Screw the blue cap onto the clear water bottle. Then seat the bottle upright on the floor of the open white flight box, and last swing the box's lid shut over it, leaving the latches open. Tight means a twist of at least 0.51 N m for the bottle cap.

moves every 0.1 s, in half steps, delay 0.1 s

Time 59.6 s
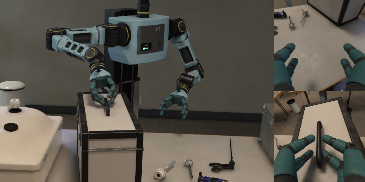C516 R475629655525553419404521484010t518486629i519512628m481508628r481480629e412593758 L548675757465551421409500540098t519557631i519443631m481443631r481557631e586654874

Rt500520487i500472478m500469473r500530479
Rt500515491i500479485m500477482r500520487
Rt500509495i500487492m500484489r500512494
Rt500503498i500495497m500492494r500504498
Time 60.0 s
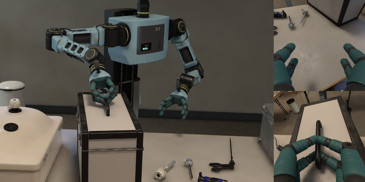C516 R475630654525554419404521484000t518493626i519502623m481501625r481492624e412593758 L548675756465551421409500540098t519557631i519443631m481443631r481557631e586654874

Rt500497502i500504502m500500499r500495502
Rt500491504i500513506m500509504r500486505
Rm500510504r500485505
Rt500500501i500501501m500499500r500497501
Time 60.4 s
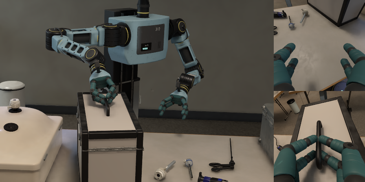C516 R475629654525553419404521484009t518486630i519511628m481507628r481482628e412593758 L548675757465551421409500540098t519557631i519443631m481443631r481557631e586654874

Rt500517492i500479487m500478486r500522489
Rt500528482i500463471m500464470r500539474
Rt500525484i500467474m500466471r500535476
Rt500515490i500479485m500477482r500520487
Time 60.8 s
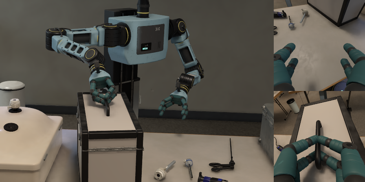C516 R475630654525554419404521484000t518493626i519502623m481500624r481492624e412593757 L548675756465551421409500540098t519557631i519443631m481443631r481557631e586654874

Rt500509495i500487493m500485490r500512494
Rt500503499i500495498m500492495r500503499
Rt500497501i500504502m500501500r500494502
Rt500492504i500512506m500509504r500486505
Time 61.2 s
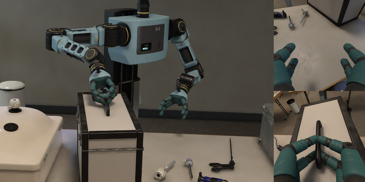C516 R475630654525554419404521484000t518492627i519503624m481502626r481491625e412593758 L548675756465551421409500540098t519557631i519443631m481443631r481557631e586654874

Rt500492503i500512505
Rt500500501i500501501m500499500r500498501
Rt500516492i500478488m500478486r500522489
Rt500528483i500463472m500464470r500539474
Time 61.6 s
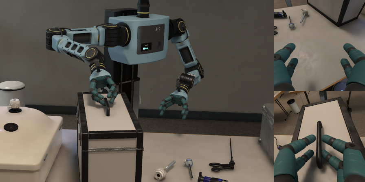C516 R475629654525554419404521484001t518490628i519507626m481505627r481485627e412593758 L548675757465551421409500540098t519557631i519443631m481443631r481557631e586654874

Rt500524484i500467474m500466470r500535475
Rt500516490i500478484m500477481r500520487
Rt500510495i500486491m500484489r500512494
Rt500504498i500494497m500492495r500503499
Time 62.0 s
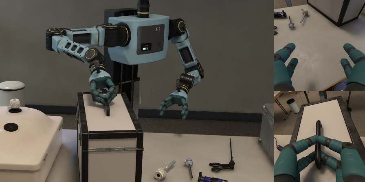C516 R475630654525554419404521484000t518493627i519502624m481501625r481492624e412593758 L548675756465551421409500540098t519557631i519443631m481443631r481557631e586654874

Rt500497501i500503501m500501500r500495502
Rt500492504i500512505m500509504r500486505
hold
Rt500501500i500501501m500499500r500498501
Rt500516492i500479488m500478486r500522489
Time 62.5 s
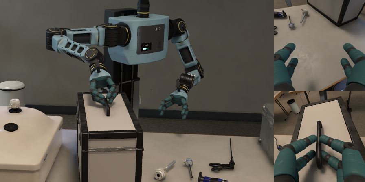C516 R475629654525553419404521484008t518486630i519510627m481507628r481482629e412593758 L548675757465551421409500540098t519557631i519443631m481443631r481557631e586654874

Rt500527482i500463472m500464469r500539474
Rt500524484i500467474m500466470r500535475
Rt500516491i500478484m500477481r500520487
Rt501509495i500486491m500484489r500512493
